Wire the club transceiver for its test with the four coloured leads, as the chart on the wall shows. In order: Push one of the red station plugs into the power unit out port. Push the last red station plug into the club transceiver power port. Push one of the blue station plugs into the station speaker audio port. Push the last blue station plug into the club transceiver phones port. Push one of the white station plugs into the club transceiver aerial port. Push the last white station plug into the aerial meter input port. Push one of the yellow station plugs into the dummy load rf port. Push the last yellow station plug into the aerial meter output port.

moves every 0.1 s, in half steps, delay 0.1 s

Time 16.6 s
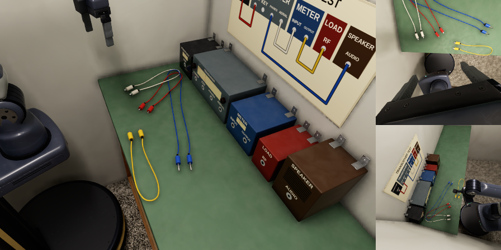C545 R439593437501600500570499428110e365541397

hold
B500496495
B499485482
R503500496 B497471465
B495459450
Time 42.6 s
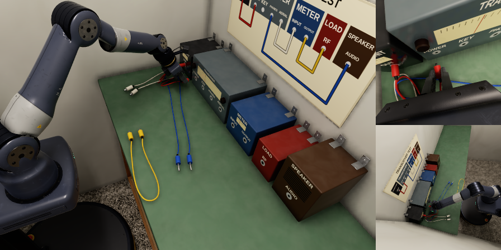C545 R507665487549584523542500409016e433574415

R518492495501498498500
R517492498
R514496502
R512498501
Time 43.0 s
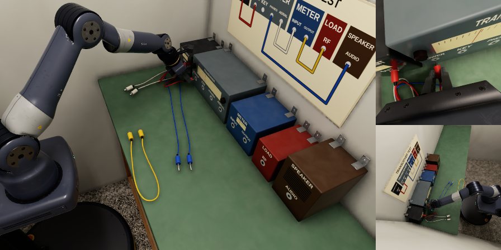C545 R511664487550584524543500410016e435575415

R510498501
R510498503
R510500503
R512498503
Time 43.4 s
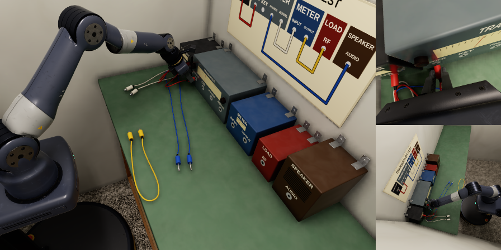C545 R513665487549584524543500410016e437577416

R517498505
R521498508
R523498508
hold
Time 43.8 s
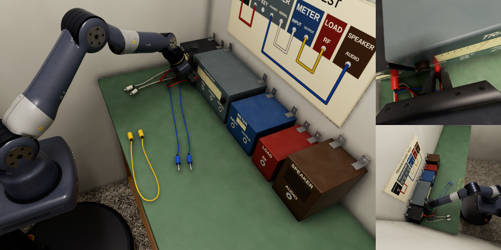C545 R515665488549584523543500410016e438578416

R515498504
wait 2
R506498500
R497498495
R495498495
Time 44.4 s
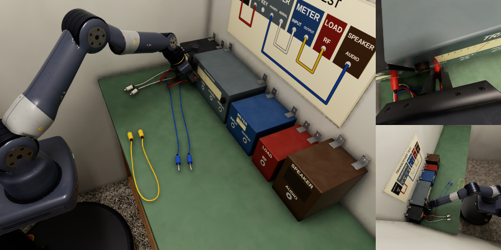C545 R515665488549584523543500410016e438579416

hold
hold
R497498495500500500515
hold
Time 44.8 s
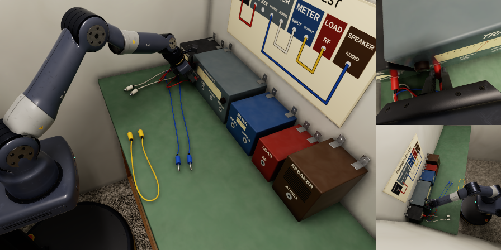C545 R515665488550583524543500410016e438578416

hold
R499496498
hold
hold
R493492494
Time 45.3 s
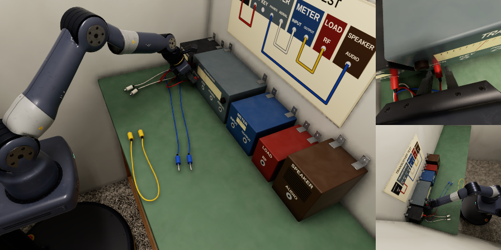C545 R515665488550583524543500410031e437578416

R486484492
R474468481500502500500
R460454462500508500500
R461450438500522500500
